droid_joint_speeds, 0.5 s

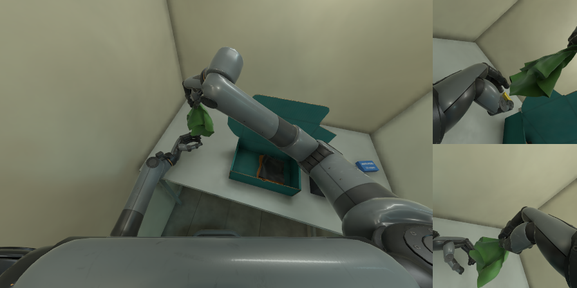R joints 50 24 -42 113 37 -79 30, 556 85 330, 12 12 -99, 72 67 17, 0, tips 16 37 124, 24 50 125, 6 48 124, -14 43 56. L joints -12 14 -10 109 88 -30 19, 527 85 142, 24 -97 1, -97 -24 10, 29, tips 17 -24 123, 26 -70 125, 6 -70 125, -15 -70 121. Torso joints 754. Base. Head 0 54. Camera 123 1 678, 58 0 -81, 0 -100 0

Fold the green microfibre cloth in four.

[0.00, 0.00, 0.00, 0.00, 0.00, 0.00, 0.00, 1.00, 0.000, 0.000, 0.000, 0.000, 0.000, 0.000, 0.000, 0.000, 0.000, 0.000, 0.000, 0.000, 0.05, -0.05, -0.10, -0.01, -0.17, 0.08, 0.11, 0.69, 0.000, 0.000, 0.000, 0.000, 0.000, 0.000, 0.000, 0.000, 0.000, 0.000, 0.000, 0.000, 0.000, 0.000, 0.000, 0.000, 0.00, 0.00]
